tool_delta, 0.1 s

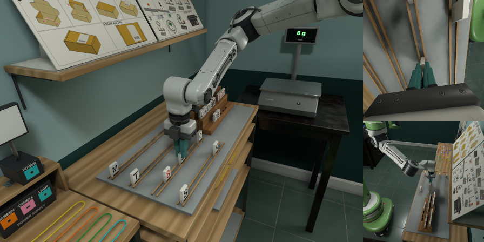R -20 465 667, 0 100 0, 89 0 -46, 9. Base. Camera 520, -2 46 89, 100 4 0

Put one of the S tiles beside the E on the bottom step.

R500500495500500500491 B500500500
